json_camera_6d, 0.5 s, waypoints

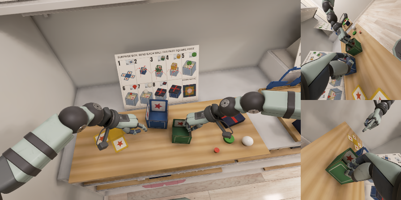R 176 128 676, -3 60 80, -99 -11 5, 0, tips 13 34 104, 20 42 105, 5 42 104, -8 34 50. L -71 128 603, 5 61 79, -93 32 -19, 0, tips 28 -66 79, 24 -92 102, 5 -34 54, -9 -31 49. Base. Camera 715, -5 -61 -79
{"right": {"position": [0.176, 0.128, 0.676], "rotation": [-0.122, 0.793, -0.597, -0.992, -0.115, 0.051], "gripper": 0.000, "thumb": [0.013, 0.034, 0.104], "index": [0.020, 0.042, 0.105], "middle": [0.005, 0.042, 0.104], "ring": [-0.008, 0.034, 0.050]}, "left": {"position": [-0.071, 0.128, 0.603], "rotation": [0.374, 0.723, -0.581, -0.926, 0.325, -0.193], "gripper": 0.000, "thumb": [0.028, -0.066, 0.079], "index": [0.024, -0.092, 0.102], "middle": [0.005, -0.034, 0.054], "ring": [-0.009, -0.031, 0.049]}, "base": [0.000, 0.000, 0.000]}

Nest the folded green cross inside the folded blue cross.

{"right": {"position": [0.173, 0.091, 0.627], "rotation": [-0.122, 0.793, -0.597, -0.992, -0.114, 0.051], "gripper": 0.000, "thumb": [0.018, 0.067, 0.084], "index": [0.014, 0.024, 0.095], "middle": [0.004, 0.027, 0.094], "ring": [-0.008, 0.035, 0.048]}, "left": {"position": [-0.071, 0.128, 0.604], "rotation": [0.374, 0.722, -0.581, -0.926, 0.325, -0.192], "gripper": 0.000, "thumb": [0.028, -0.066, 0.079], "index": [0.024, -0.092, 0.102], "middle": [0.005, -0.033, 0.055], "ring": [-0.009, -0.032, 0.050]}, "base": [0.000, 0.000, 0.000]}
